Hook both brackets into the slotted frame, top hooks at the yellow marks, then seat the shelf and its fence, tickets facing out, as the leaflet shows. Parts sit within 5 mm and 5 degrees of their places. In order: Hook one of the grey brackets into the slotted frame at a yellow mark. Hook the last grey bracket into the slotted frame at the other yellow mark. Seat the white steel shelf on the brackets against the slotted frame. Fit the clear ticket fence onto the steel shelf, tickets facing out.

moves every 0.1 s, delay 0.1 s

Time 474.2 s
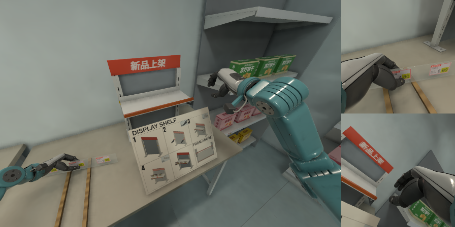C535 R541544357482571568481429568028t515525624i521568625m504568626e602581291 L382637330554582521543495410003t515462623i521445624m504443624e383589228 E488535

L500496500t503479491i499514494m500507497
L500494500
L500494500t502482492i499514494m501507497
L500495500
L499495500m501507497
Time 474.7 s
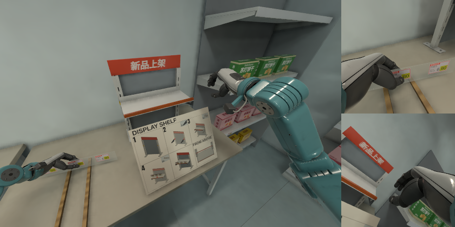C535 R541544357482571568481429568028t515525624i521568625m504568626e602580291 L382634330554582521543495410000t516459622i521446624m504444624e383588228 E488535

L499495500i499514494
L500495500
L500495500
L500495500
L500496500
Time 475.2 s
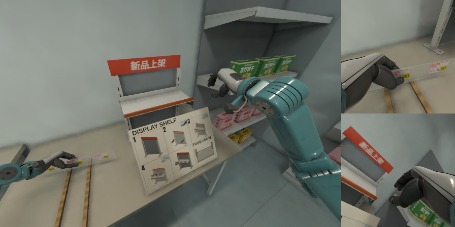C535 R541544357482571568481429568028t515525624i521568625m504568626e602580291 L382632330554582521543495410000t516459622i521446624m505444624e382587227 E488535

L500497500
hold
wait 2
L500498500
L500497500
hold
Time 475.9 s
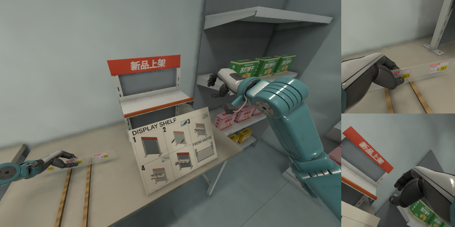C535 R541544357482571568481429568028t515525624i521568625m504568626e602580291 L382630330554582521543495410000t516459622i521446624m505444624e381586227 E488535

L500499500
hold
hold
Lt504482492
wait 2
Lt503482492
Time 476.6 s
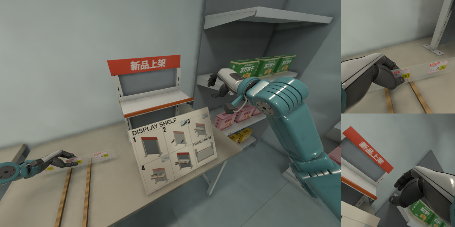C535 R541544357482571568481429568028t515525624i521568625m504568626e602580291 L382630330554582521543495410000t516459623i521446624m505445624e381586227 E488535

hold
Lt502482492
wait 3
L500489500
L500477500
L500467500
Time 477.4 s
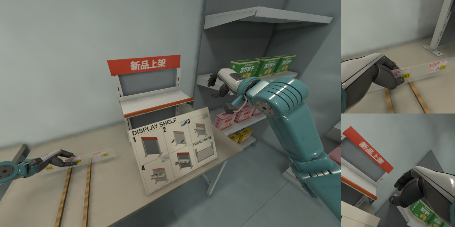C535 R541544357482571568481429568028t515525624i521568625m504568626e602580290 L382626330554582521543495410000t516459623i521446624m505445624e380585227 E488535

L501463500
L502457499501500500500
L503452499
L505446499501499500500
L507442499501499500500
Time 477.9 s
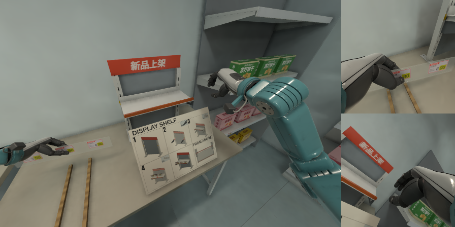C535 R541544357482571568481429568028t515525624i521568625m504568626e602580291 L383602330553582522544496410000t516459623i521446624m505445624e375576226 E488535

L508440499502498501500
L510439500502498501500
L515440503502498501500
L522444506502499500500
L532451510502499500500
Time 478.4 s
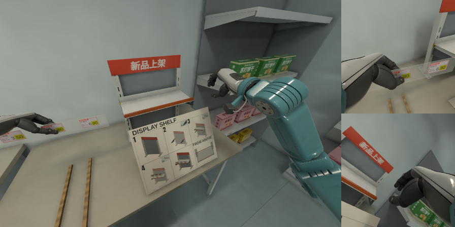C535 R541544357482571568481429568028t515525624i521568625m504568626e602581291 L391570331551582527547500412000t516459623i521446624m505445624e373567232 E488535

L541458514502498501500
L548467519503498501500
L552476522503498501500
L555485523
L557490523502499500500
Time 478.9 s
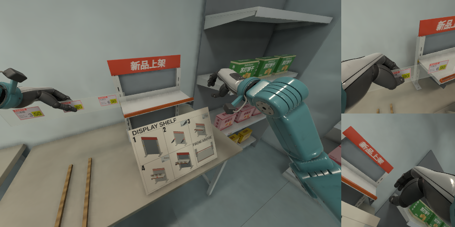C535 R541544357482571568482429568028t515525624i521568625m504568626e602580291 L416554341549581532550504413000t516459623i521446624m505445624e381564254 E488535

L557493524502498500500
L556493524502498501500e531493537
L556493524502498501500e533490535
L556494523502499501500
L554496523502499500500
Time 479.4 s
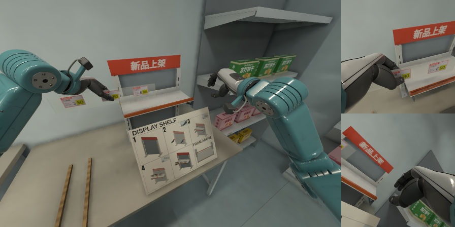C535 R541544357482571568482429568028t515525624i521568625m504568626e602581291 L449551356546581536552508415000t516459623i521446624m505445624e398560274 E488535

L551499522502498500500
L549502520502498501500
L546504519502499501500
L543507518502499500500
L541510517502499500500e531496511
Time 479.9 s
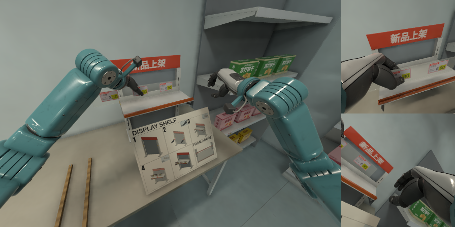C535 R541544357482571568482429568028t515525624i521568625m504568626e602581290 L471553366545581539554510417000t516459623i521446624m505445624e419558285 E488535

L539512516502499501500
L537511516502498501500
L531510513502498500500
L522507509
L511504505
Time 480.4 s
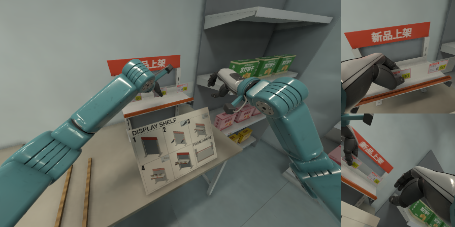C535 R541544357482571568482429568028t515525624i521568625m504568626e602581290 L490558374543580542556513418000t516459623i521446624m505445624e434556288 E488535

hold
L500500500
hold
hold
L499508502
L498516503
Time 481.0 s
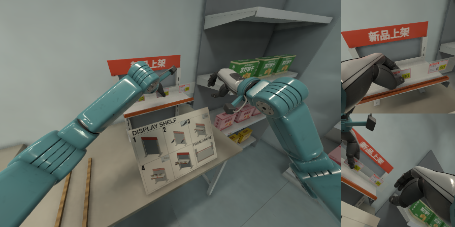C535 R541544357482571568481429568028t515525624i521568625m504568626e602581291 L490559374543580542556513418000t516459623i521446624m505445624e435557288 E488535

L498518503
L499514501
L500509500
hold
hold
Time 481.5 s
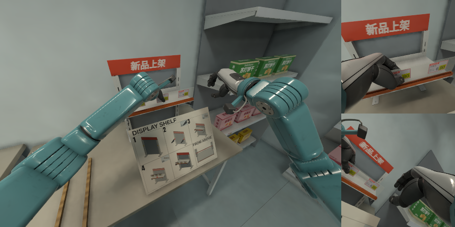C535 R541544357482571568481429568028t515525624i521568625m504568626e602581290 L490566375543580542556513418000t516459623i521446624m505445624e434561288 E488535

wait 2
L500500500501501500500
L499501500
L499503500
L500503500
L500504500
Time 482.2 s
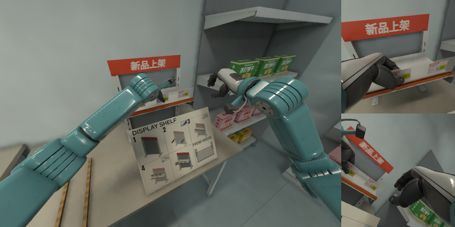C535 R541544357482571568481429568028t515525624i521568625m504568626e602581290 L489567375543579543555514418000t516459623i521446624m505445624e434562287 E488535

L500504500
L500506500
L500506500e498501500
L499506500e497500500
L499504500
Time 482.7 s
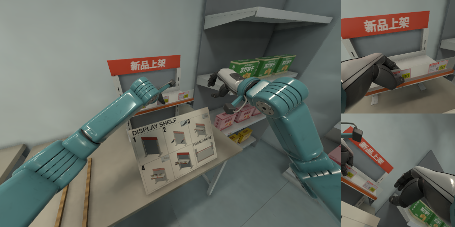C535 R541544357482571568481429568028t515525624i521568625m504568626e602580290 L489569375543579543556514418000t516459623i521446624m505445624e433562287 E488535

L500504500
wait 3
Lt503482492
hold
hold
Lt501491496i499507497m500503498
Lt499500500i500501500m500501500
Lt500501500i500499500m500499500
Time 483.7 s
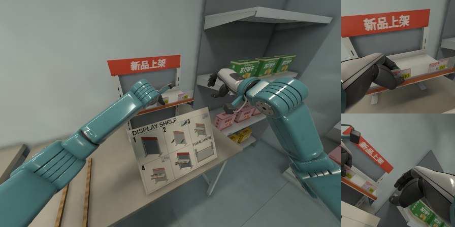C535 R541544357482571568481429568028t515525624i521568625m504568626e602581291 L489571375543579543555514418000t516460623i521446624m505445624e433563287 E488535

Lt500501500i500498500m500498500
Lt500501499i500498499m500497500
L500501500t500502500i500497500m500497500
Lt500510501i500491501m500490501
Lt500516501i500485501m500485501
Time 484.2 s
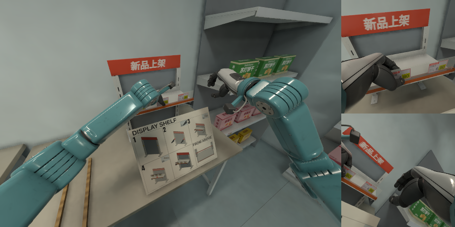C535 R541544357482571568481429568028t515525624i521568625m504568626e602581290 L489571375543580542555514418009t516464623i521441624m505440624e433563287 E488535

Lt500516501i500486501m500486501
Li500490501
hold
Li500498500
hold
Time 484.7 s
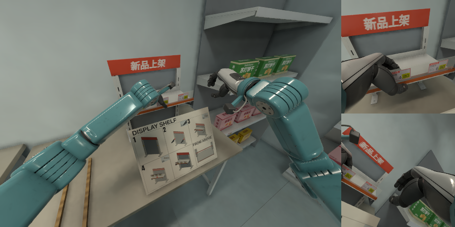C535 R541544357482571568481429568028t515525624i521568625m504568626e602581290 L489571375543579543555514418040t515480624i521426625m505426625e433563287 E488535

hold
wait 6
L498495499
L494485496
L489475493
L485469492
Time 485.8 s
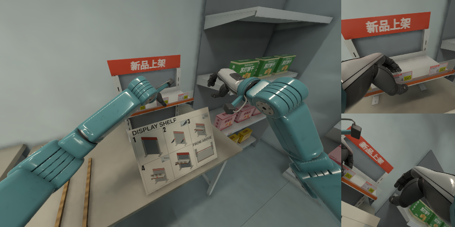C535 R541544357482571568481429568028t515525624i521568625m504568626e602581290 L487565374543579543555514418040t515480624i521426625m505426625e431561287 E488535

L484467487
L484467480
L485471473e481490498
L487475466e480490497
L490481466e477489495
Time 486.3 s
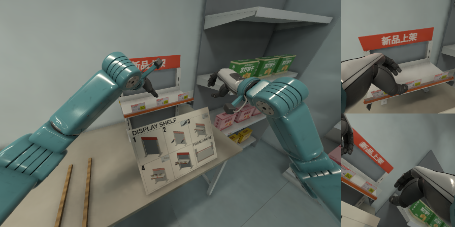C535 R541544357481571568481429568028t515525624i521568625m504568626e602581290 L479549362543579543556514418040t515480624i521426625m505426625e421556286 E488535

L492485472e481487496
L495491482e488492497
hold
L500500499
hold
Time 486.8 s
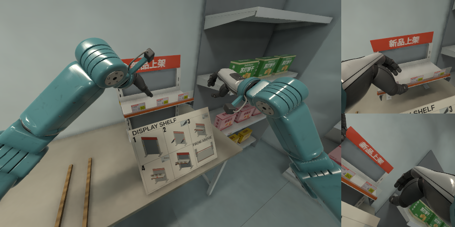C535 R541544357482571568481429568028t515525624i521568625m504568626e602581290 L477545353543579543555514418040t515480624i521426625m505426625e416552285 E488535

hold
hold
hold
hold
hold
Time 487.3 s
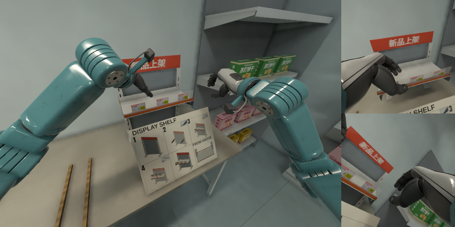C535 R541544357482571568481429568028t515525624i521568625m504568626e602581290 L477545353543579543555514418040t515480624i521426625m505426625e416552285 E488535

hold
hold
hold
hold
hold
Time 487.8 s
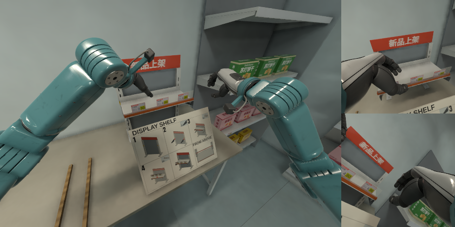C535 R541544357482571568481429568028t515525624i521568625m504568626e602581290 L477545353543579543555514418040t515480624i521426625m505426625e416552285 E488535

done
